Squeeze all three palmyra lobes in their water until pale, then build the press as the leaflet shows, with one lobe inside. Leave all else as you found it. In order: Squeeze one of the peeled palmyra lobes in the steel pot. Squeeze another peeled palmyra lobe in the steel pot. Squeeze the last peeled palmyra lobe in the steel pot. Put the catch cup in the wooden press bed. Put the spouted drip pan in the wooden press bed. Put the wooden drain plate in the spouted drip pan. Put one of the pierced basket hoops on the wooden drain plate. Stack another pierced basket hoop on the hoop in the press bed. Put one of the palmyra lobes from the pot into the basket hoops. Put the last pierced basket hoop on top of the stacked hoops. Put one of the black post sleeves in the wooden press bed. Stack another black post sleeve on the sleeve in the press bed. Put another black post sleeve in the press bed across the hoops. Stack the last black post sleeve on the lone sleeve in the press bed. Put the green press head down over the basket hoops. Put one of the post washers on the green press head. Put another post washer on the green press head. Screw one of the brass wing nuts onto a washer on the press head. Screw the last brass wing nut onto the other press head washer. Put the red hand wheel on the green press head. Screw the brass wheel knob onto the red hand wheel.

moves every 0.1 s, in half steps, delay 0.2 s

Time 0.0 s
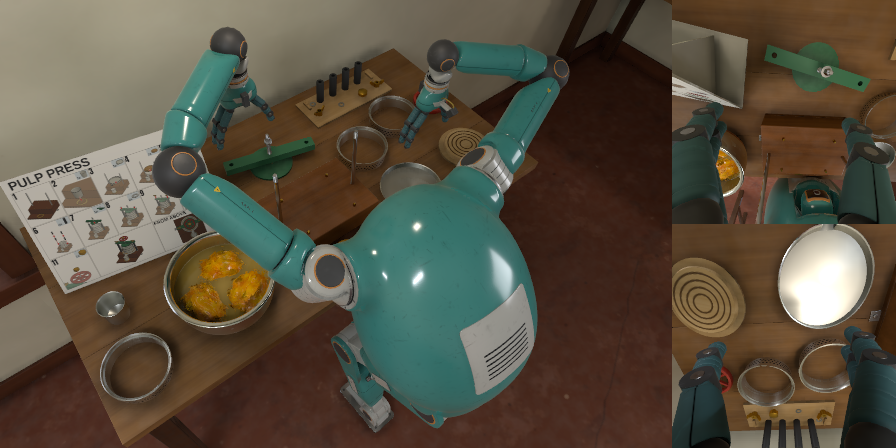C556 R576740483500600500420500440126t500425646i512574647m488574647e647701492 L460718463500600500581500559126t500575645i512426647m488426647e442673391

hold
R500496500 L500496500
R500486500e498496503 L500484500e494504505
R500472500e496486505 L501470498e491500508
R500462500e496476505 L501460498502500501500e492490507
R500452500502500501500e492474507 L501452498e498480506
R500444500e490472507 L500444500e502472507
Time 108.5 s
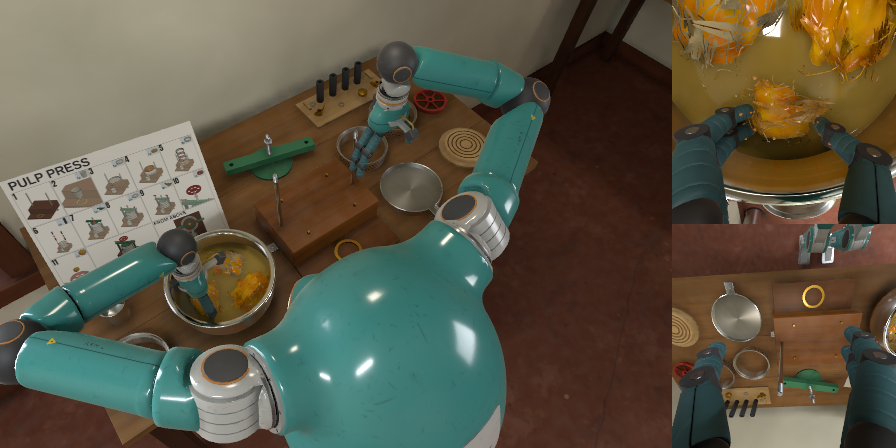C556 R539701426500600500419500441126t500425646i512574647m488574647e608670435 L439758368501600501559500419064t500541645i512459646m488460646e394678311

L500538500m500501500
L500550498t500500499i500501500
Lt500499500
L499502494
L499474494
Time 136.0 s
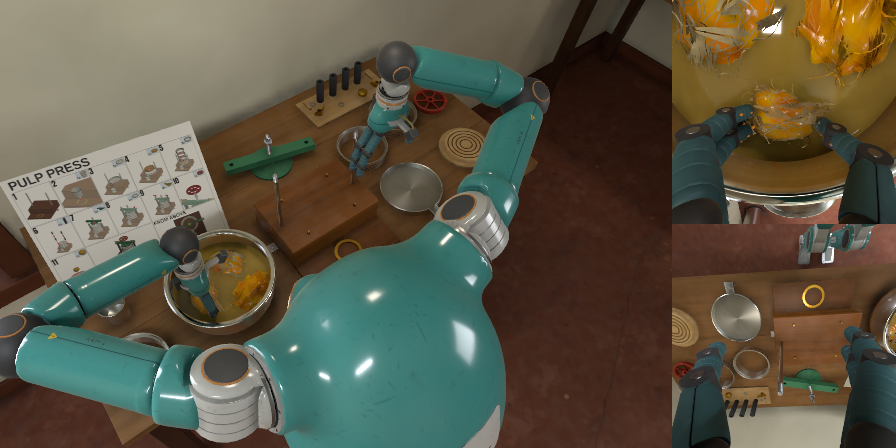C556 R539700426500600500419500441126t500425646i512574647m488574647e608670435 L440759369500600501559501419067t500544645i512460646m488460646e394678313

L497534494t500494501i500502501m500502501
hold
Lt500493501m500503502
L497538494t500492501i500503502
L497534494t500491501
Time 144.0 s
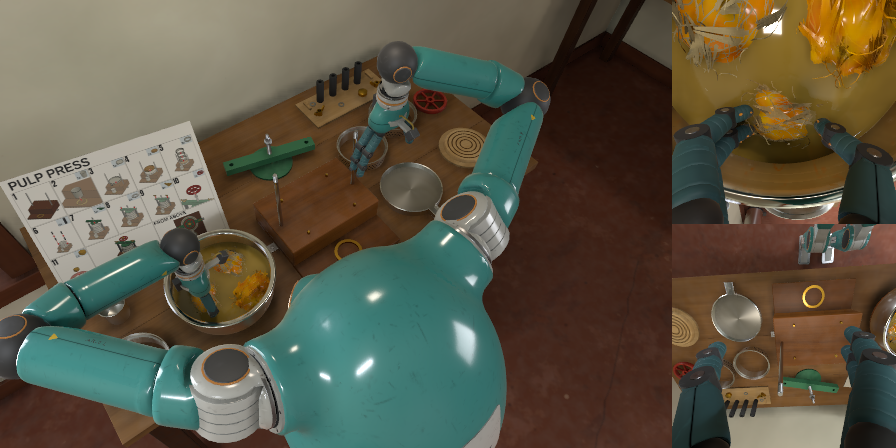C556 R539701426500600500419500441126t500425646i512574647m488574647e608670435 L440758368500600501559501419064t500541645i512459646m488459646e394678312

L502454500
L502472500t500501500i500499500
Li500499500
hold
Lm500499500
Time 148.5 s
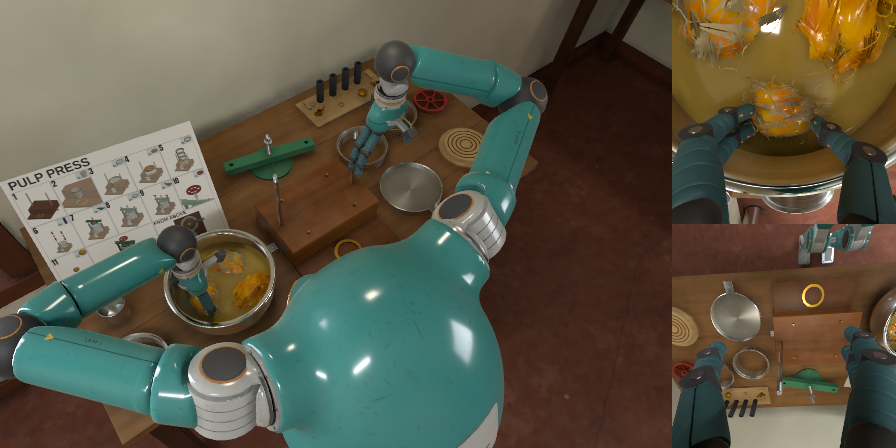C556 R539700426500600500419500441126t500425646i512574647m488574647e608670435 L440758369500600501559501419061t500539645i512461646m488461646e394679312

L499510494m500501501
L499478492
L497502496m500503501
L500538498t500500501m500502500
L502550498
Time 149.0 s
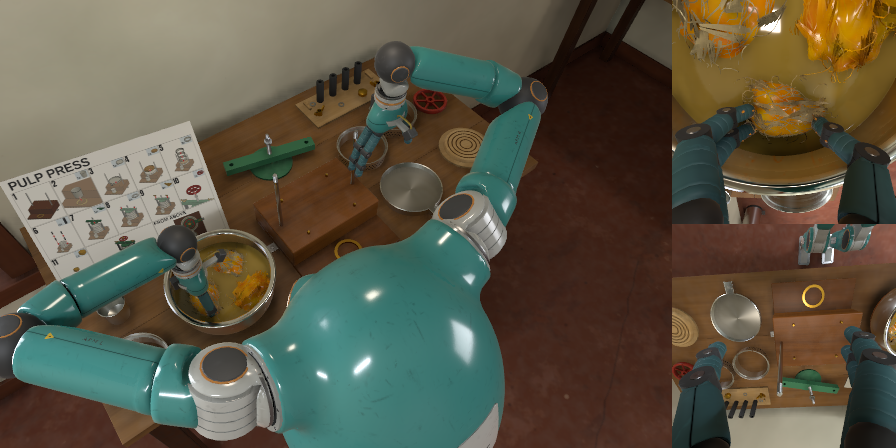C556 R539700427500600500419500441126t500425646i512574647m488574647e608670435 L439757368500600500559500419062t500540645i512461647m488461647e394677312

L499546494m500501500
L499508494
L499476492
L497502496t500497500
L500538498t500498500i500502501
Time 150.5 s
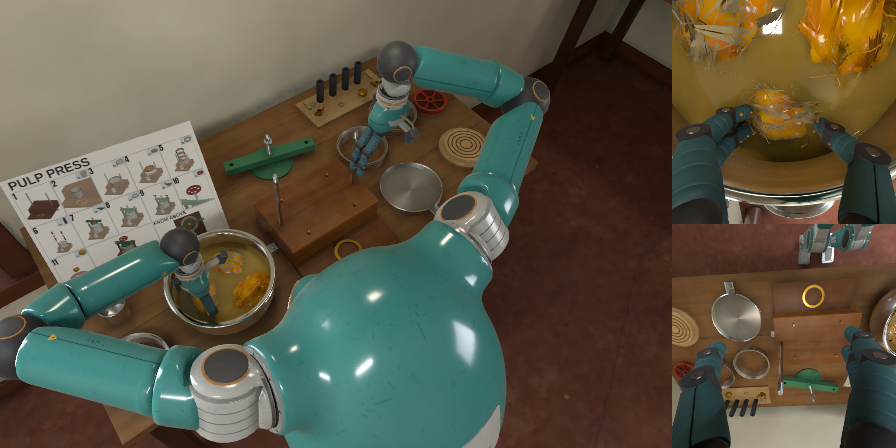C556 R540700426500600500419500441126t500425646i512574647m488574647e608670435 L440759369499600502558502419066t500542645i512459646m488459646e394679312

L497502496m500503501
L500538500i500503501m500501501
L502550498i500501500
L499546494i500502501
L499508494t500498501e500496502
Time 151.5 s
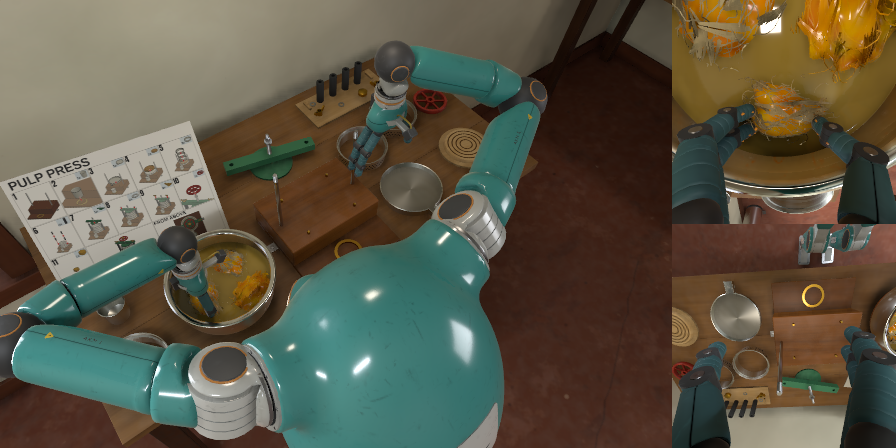C556 R539700426500600500419500441126t500425646i512574647m488574647e608670435 L440758369499600501559501419063t500541646i512461647m488461646e394678312

L497508494
L497476494
L499502496t500497501m500503501
L500538498m500501501
L500550498t500499500i500501500
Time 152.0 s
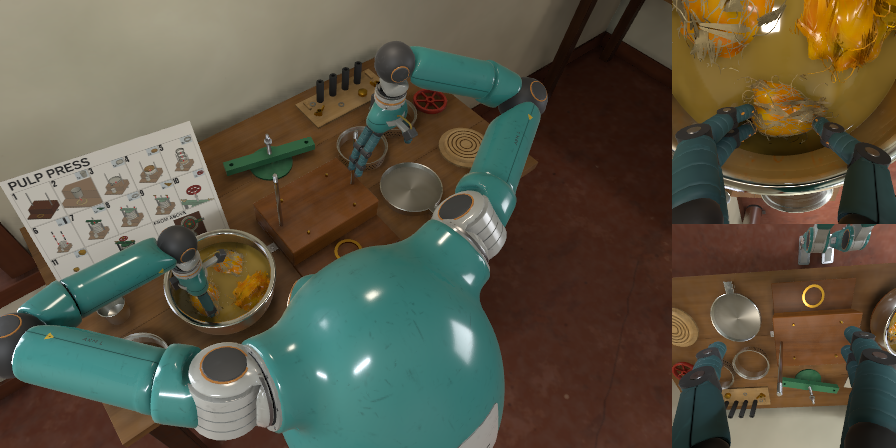C556 R539700427500600500419500441126t500425646i512574647m488574647e608670435 L440757368500600500559500419062t500540645i512461647m488461646e394677312

L499546496
L499508494t500498501i500502501
L499476494
L497502496t500498502i500503502
L500538498m500502500e503514506
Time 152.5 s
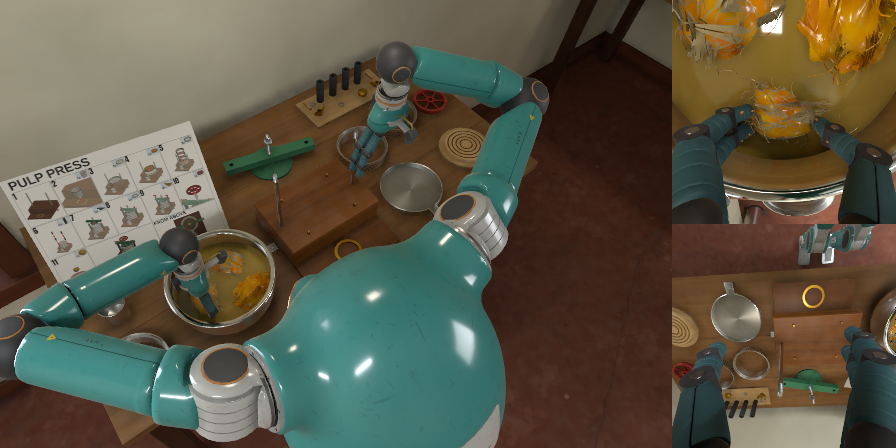C556 R539701427500600499419500441126t500425646i512574647m488574647e608670435 L440757368500600500559500419063t500540645i512460646m488460647e394678312

L502550498t500499500i500501500
L499546496
L497508494m500502500
L497476492
L497502496t500497501i500503502m500503501
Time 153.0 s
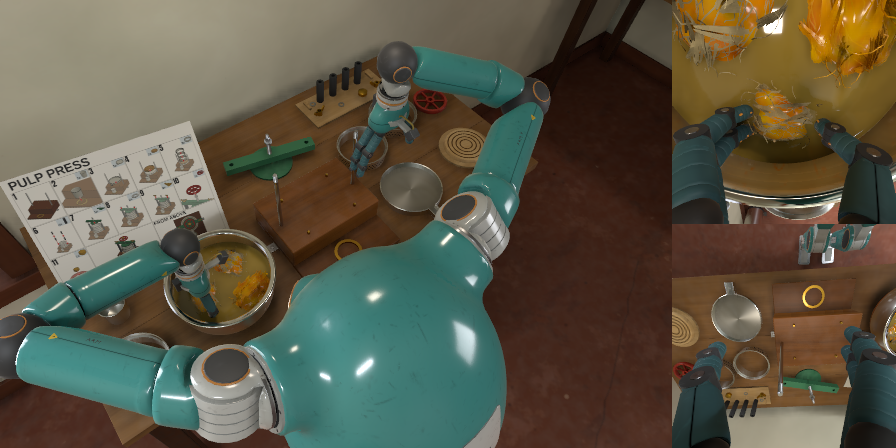C556 R539701426500600500419500441126t500425646i512574647m488574647e608670435 L440758368499600501559501419065t500541645i512459646m488459646e394678312

L500538500m500502500
L502550498t500499500i500501501
L499546496m500501500
L497508494
L497476492i500503501
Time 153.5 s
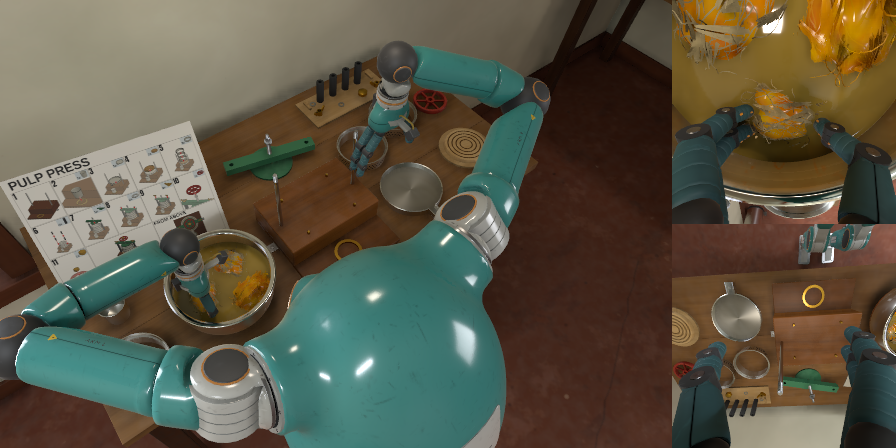C556 R540700426500600500419500441126t500425646i512574647m488574647e608670435 L440759369499600502558502419065t500542645i512459646m488459646e394679312

L497502496m500503501
L500538500i500504501m500502501
L502550498i500501500m500500501
L499546494t500499500i500502500m500501500e503518508
L499508494t500498501
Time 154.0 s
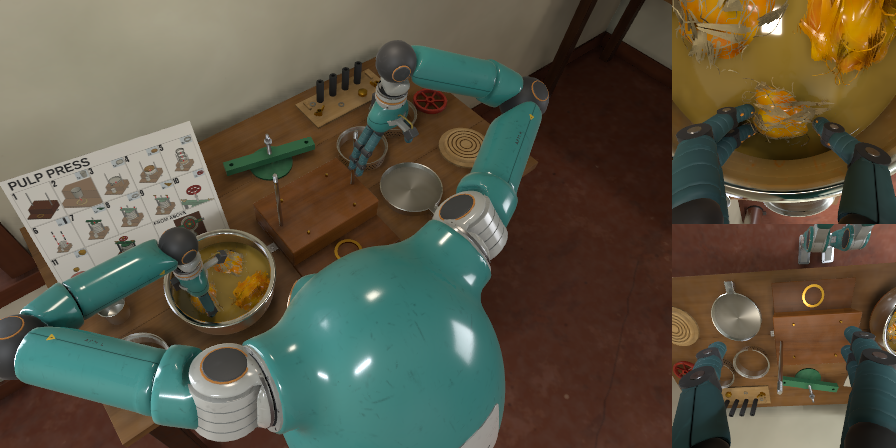C556 R539700426500600500419500441126t500425646i512574647m488574647e608670435 L440759369499600502558502419064t500541645i512460646m488460646e394679312

L497476494
L497502496t500498501m500503501
L500538500t500498501i500503501m500501501
L502550498t500499500i500501500
L499544496i500502501
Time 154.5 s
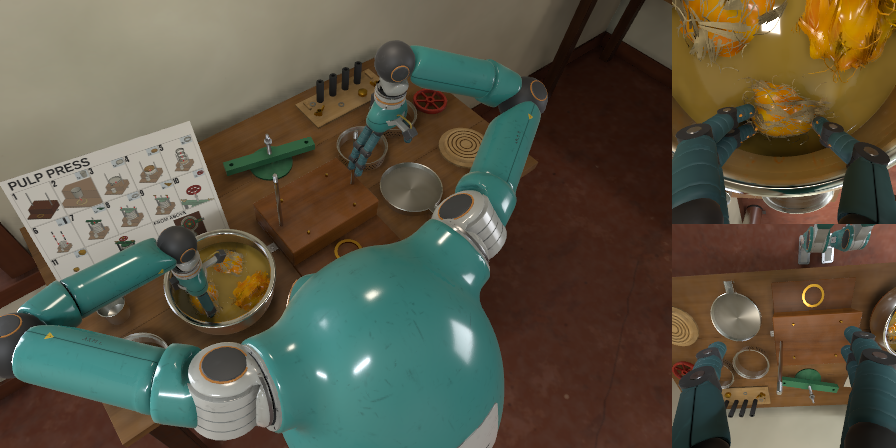C556 R539700426500600500419500441126t500425646i512574647m488574647e608670435 L440758369499600501559501419064t500541645i512460646m488461646e394678312

L499508494
L499468494t500497501
L499454496t500497501i500503502
L500452500t500499501m500502500
L500472500t500501500i500500499
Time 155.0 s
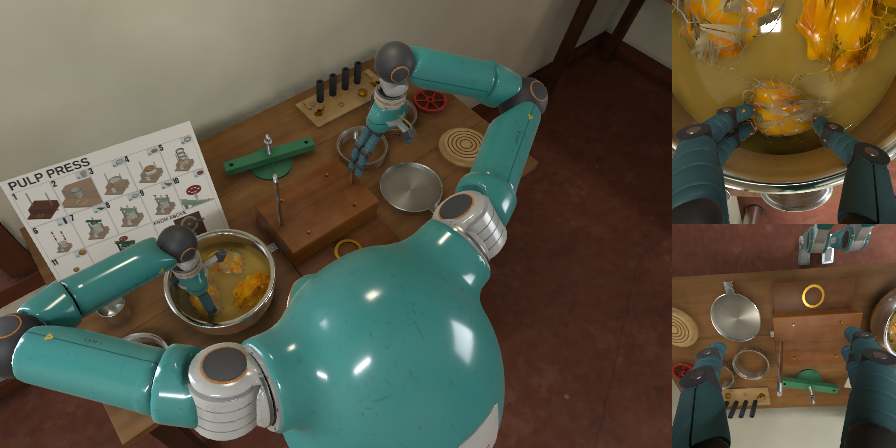C556 R539700427500600500419500441126t500425646i512574647m488574647e608670435 L440753368500600500559500419061t500539646i512461647m488461647e394676312

L500490500i500499499m500500499
hold
Lm500499500
L500504500
L500520500
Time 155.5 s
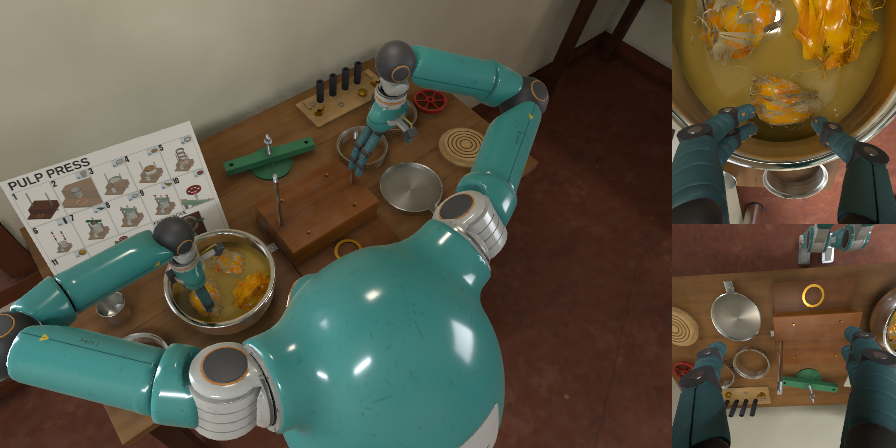C556 R539700427500600500419500441126t500425646i512574647m488574647e608670435 L440750368500600500559500419062t500540646i512461646m488461646e394673311

L498540498e501514504
L498546498
L498544500
L500542500
L500542498
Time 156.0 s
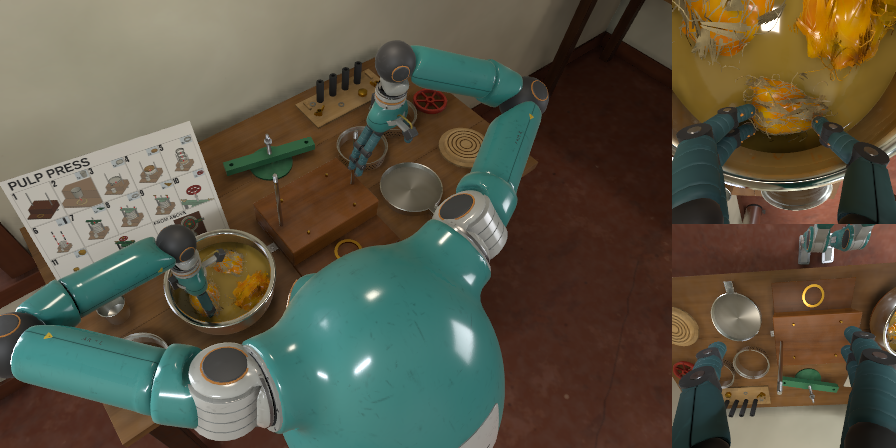C556 R539700426500600500419500441126t500425646i512574647m488574647e608670435 L439757368500600500559500419063t500541646i512461646m488460647e394677312

L499540496m500501500
Lt500497501i500501502
Lt500496501
Lt500495501m500502501
Lt500494501i500502503m500503501
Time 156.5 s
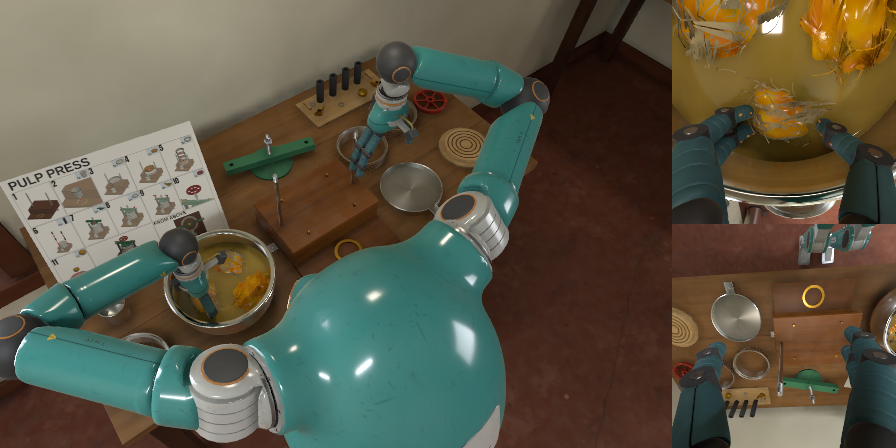C556 R539701426500600500419500441126t500425646i512574647m488574647e608670435 L440759369499600501558502419067t500543645i512460645m488459646e394678312

hold
L497538494t500493501i500503503
L497532494t500493501m500504501
L499500494t500492501
L499478494i500504502
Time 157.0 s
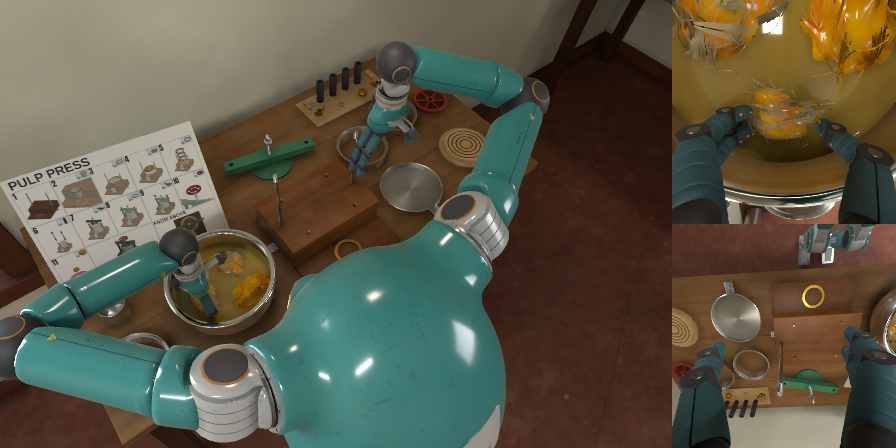C556 R539700426500600500419500441126t500425646i512574647m488574647e608670435 L440759369499600502558502419066t500543645i512459647m488459646e394678312

L498508498t500494501i500504501m500505501
L500542500m500502500
L502554498t500498500i500503499m500499500
L499546494t500498500
L497508494
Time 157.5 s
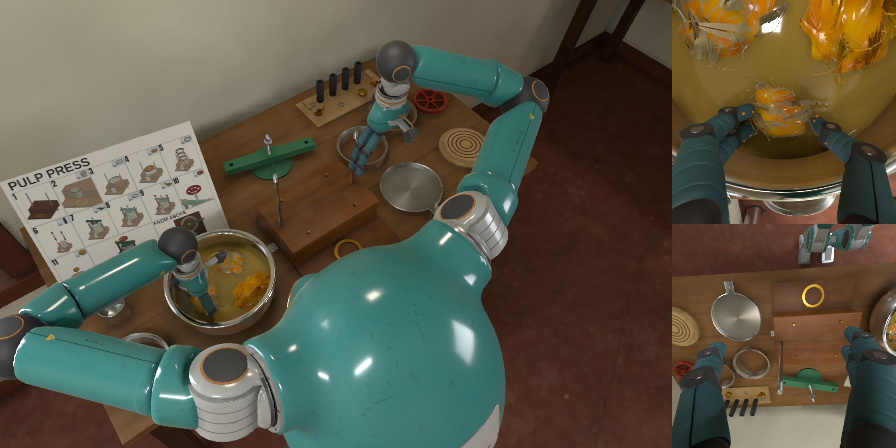C556 R539700426500600500419500441126t500425646i512574647m488574647e608670435 L440758369499600502558502419061t500539646i512460647m488461646e394678312

L497480494t500498501
L499508496
L500542498e503518508
L502552498t500500499i500501500e503522510
Lt500499500
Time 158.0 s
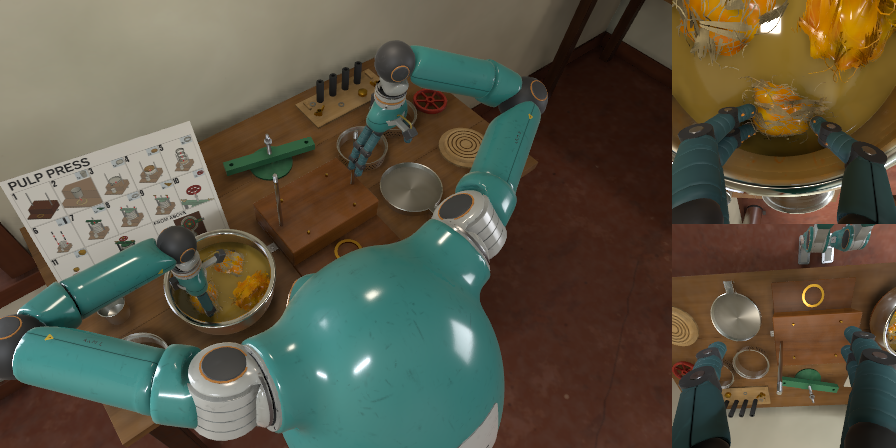C556 R539700426500600500419500441126t500425646i512574647m488574647e608670435 L439758369499600501559501419061t500539646i512461646m488460647e394678312

L497506492
L497478492
L499508496i500503501
L502542500t500500501
L502552498i500501501
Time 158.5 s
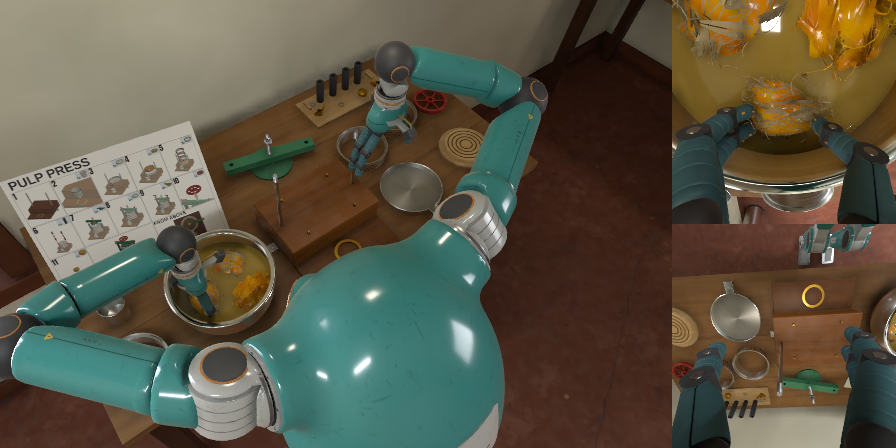C556 R539700427500600500419500441126t500425646i512574647m488574647e608670435 L439757368500600500559501419061t500539646i512461646m488461647e394677312

Lt500500501m500501500
L497504492
L497478492t500498501
L499508496i500503501
L502542500
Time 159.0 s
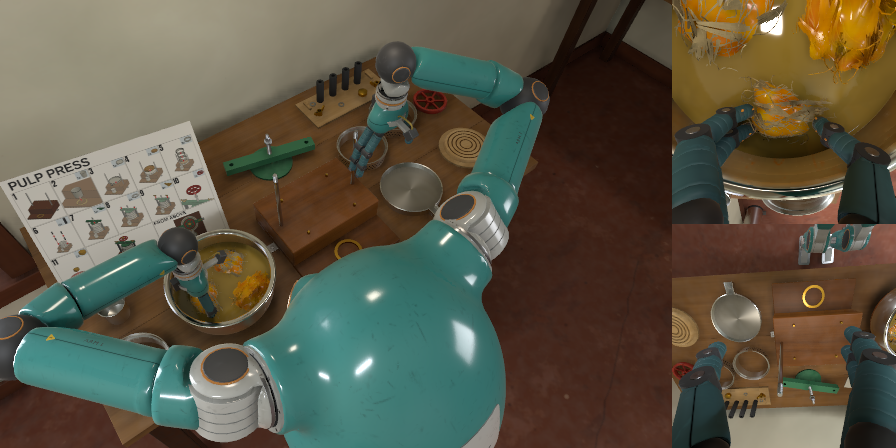C556 R539701427500600499419500441126t500425646i512574647m488574647e608670435 L439757368500600500559500419063t500540646i512460647m488461646e394677311

L502552498i500502500
Lt500498500
L497504494t500496500e498494500
L497478494e498478498
L499506496t500496500m500502501
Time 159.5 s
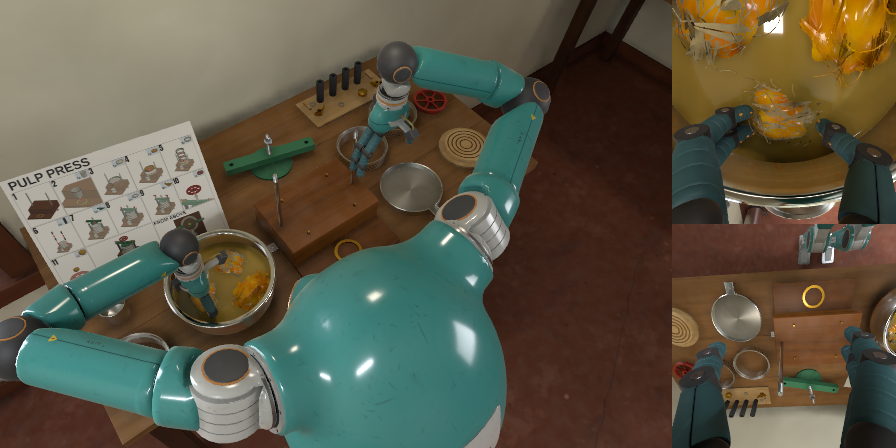C556 R539701426500600500419500441126t500425646i512574647m488574647e608670435 L440758368499600501558501419065t500542645i512460646m488460646e394678312

L502540498i500503501
L502550498t500499500
L499544494m500501500
L497504494t500497501
L497478492m500503501
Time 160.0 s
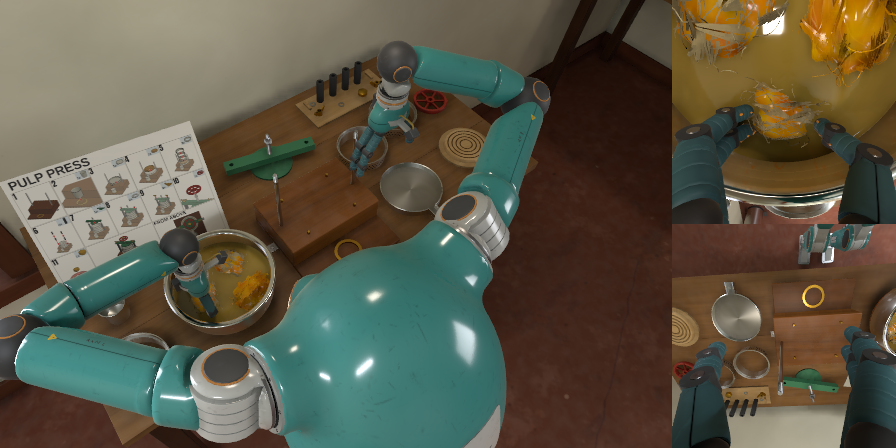C556 R539700426500600500419500441126t500425646i512574647m488574647e608670435 L440759369499600502558502419065t500542644i512460646m488459646e394678312

L499506496
L500540498t500498501m500501500
L502552498t500499501i500502500
hold
L497506494
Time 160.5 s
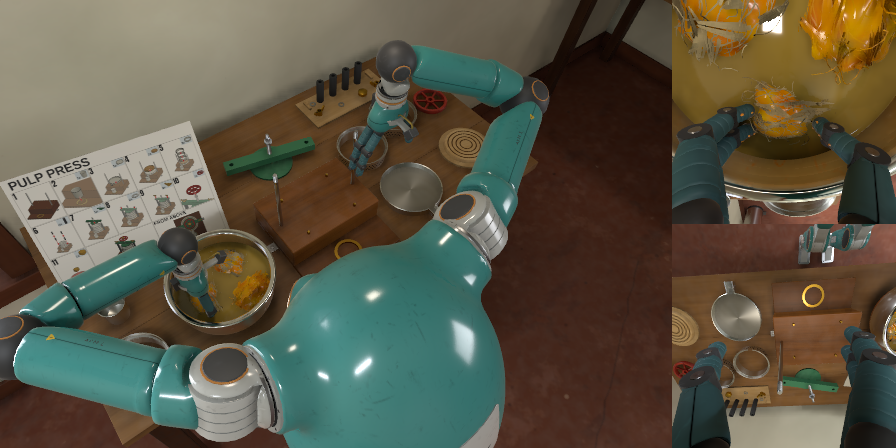C556 R539700426500600500419500441126t500425646i512574647m488574647e608670435 L440759369499600502558502419064t500541645i512460646m488460646e394679312

L497478492
L497506496m500502501
L500540500e501514508
L502552498
Lt500498500
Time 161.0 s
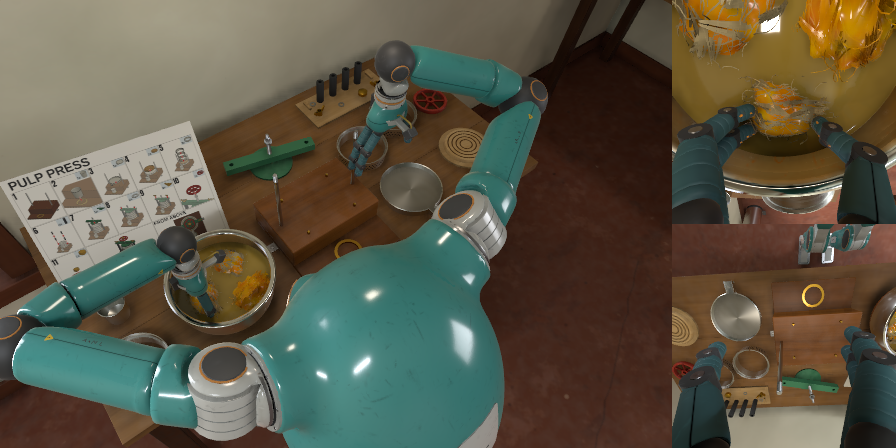C556 R539700426500600500419500441126t500425646i512574647m488574647e608670435 L439758369500600501559501419063t500541646i512461646m488460646e394678312

L497504494t500496500
L497478492
L497508496
L500540500
L502550498t500499500
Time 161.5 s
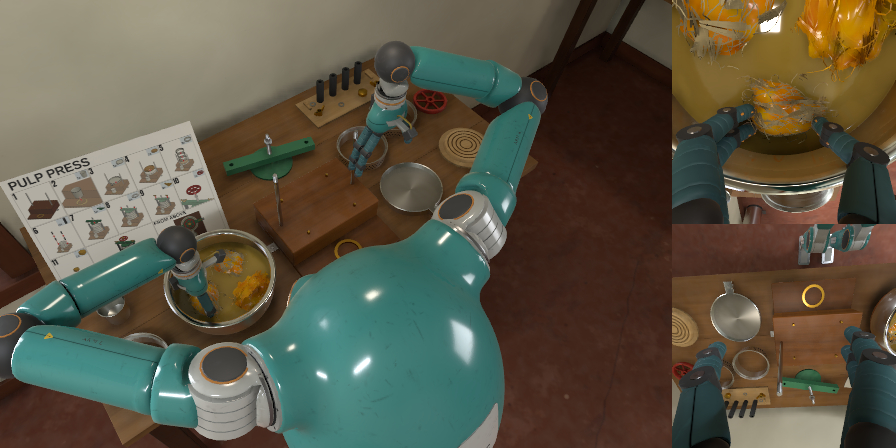C556 R539700427500600500419500441126t500425646i512574647m488574647e608670435 L439757368500600500559501419061t500539646i512461647m488461647e394677312

hold
L497504494
L497478494
L500506498t500497501
L500540498i500503501
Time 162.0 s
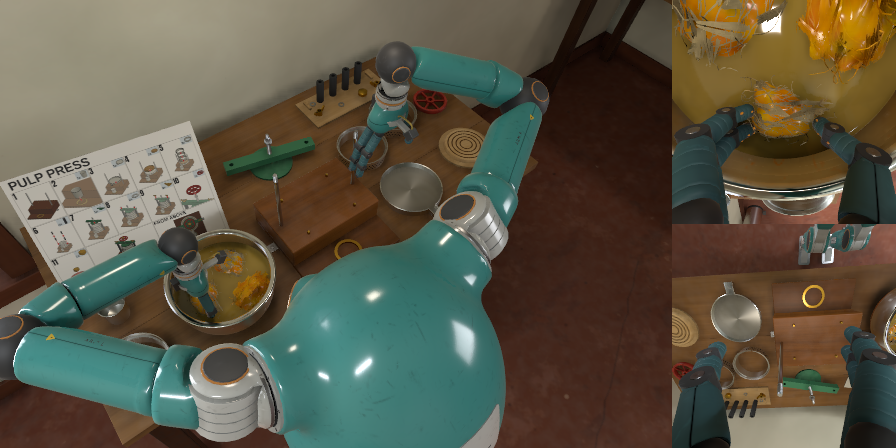C556 R539701427500600499419500441126t500425646i512574647m488574647e608670435 L439757368500600500559500419062t500540645i512460647m488461647e394677312

L499552496t500499500i500501500
Lm500501500
L499504494
L499478494i500503502e498478498
L498506498m500503501
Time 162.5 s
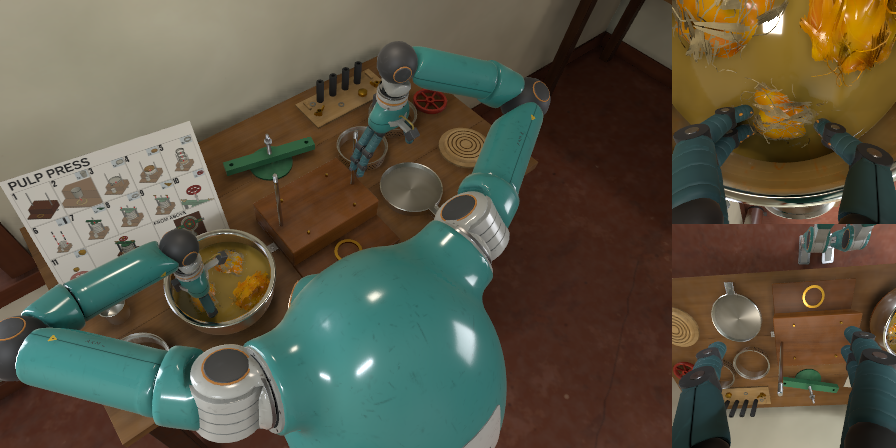C556 R539701426500600500419500441126t500425646i512574647m488574647e608670435 L440758368499600501559501419064t500540645i512460646m488459646e394678312

L500540498t500499501i500503501m500501500
L502550498
L499544494
L497504494
L497478492
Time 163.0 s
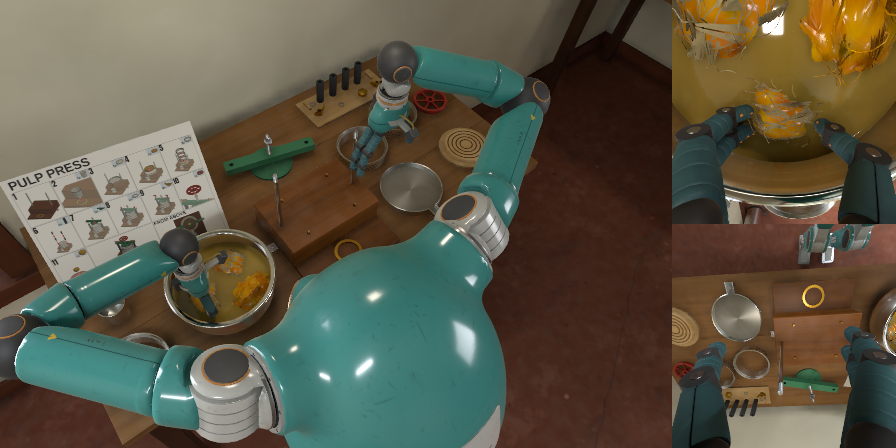C556 R539700426500600500419500441126t500425646i512574647m488574647e608670435 L440759369499600502558502419065t500542645i512460646m488459646e394678312

L497508496m500503501
L500540498m500501500
L502550498
L499544496
L497504494
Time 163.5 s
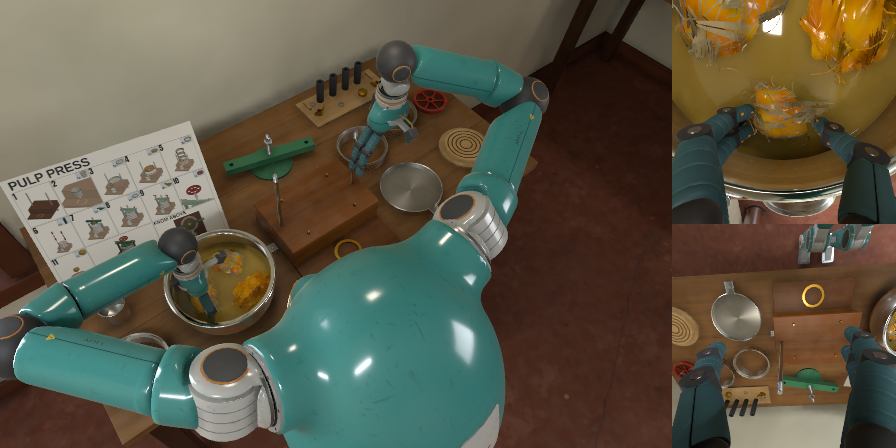C556 R539700426500600500419500441126t500425646i512574647m488574647e608670435 L440759369499600502558502419065t500542645i512460646m488460646e394678312

L497478492t500495501i500504501m500502502
L497506496
L500540500
L502552498t500498500m500501500e503522510
Lm500501500
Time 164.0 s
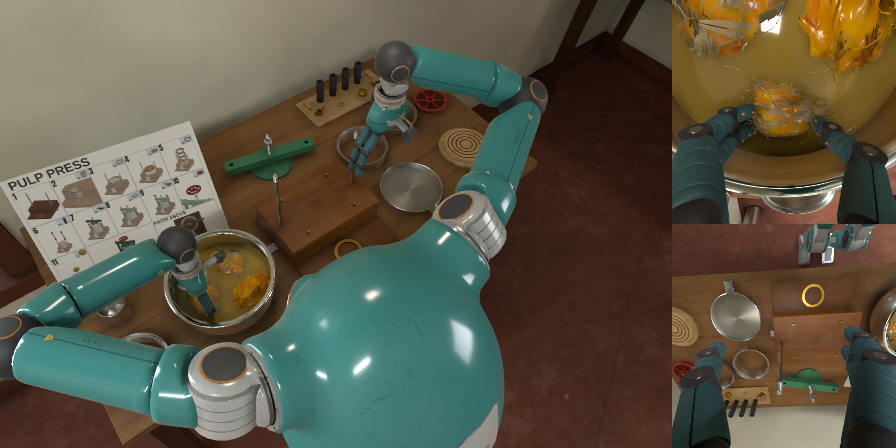C556 R539700426500600500419500441126t500425646i512574647m488574647e608670435 L439758369499600501559501419063t500541646i512461646m488460647e394678312

L497504494
L497468494
L497454496t500496500m500503500
L502452500500500498500t500498500m500501500
L502472500t500501500i500499500
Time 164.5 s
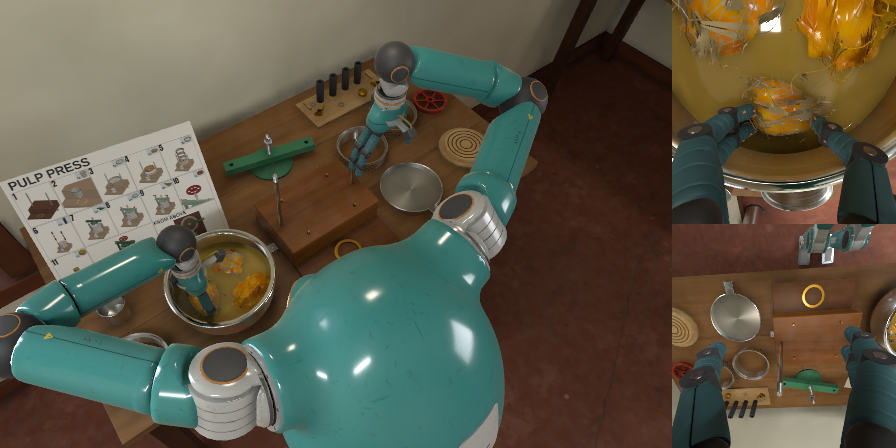C556 R539700427500600500419500441126t500425646i512574647m488574647e608670435 L439753368500600500559500419059t500538646i512463647m488461647e394675311

Lt500503500i500498500
hold
hold
hold
hold
